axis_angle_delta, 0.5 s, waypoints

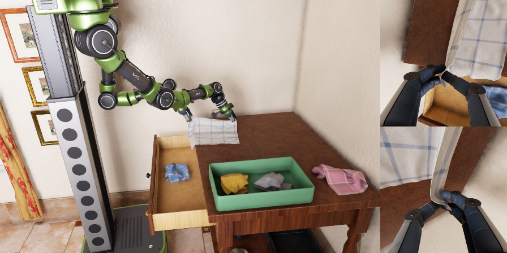R 701 140 860, 51 46 -72, -12 87 48, 0, tips 0 -4 145, 12 4 147, -12 0 146. L 459 187 859, 45 27 -85, -3 -95 -32, 0, tips 0 3 141, 12 -4 144, -12 -4 143. Base. Camera 258 -1309 1542, 12 89 -43, 99 -16 -5

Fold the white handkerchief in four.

right position: -0.8 -4.1 -2.7; rotation: 0.62 0.75 0.24 4.2; thumb: 0.0 3.1 -2.1; index: 0.0 -2.6 -1.5; middle: 0.0 -2.2 -1.3
left position: -0.9 -3.8 -2.6; rotation: 0.92 -0.11 0.37 2.6; thumb: 0.0 -1.9 -1.3; index: 0.0 1.7 -1.0; middle: 0.0 1.6 -0.8
base: 0.0 0.0 0.0
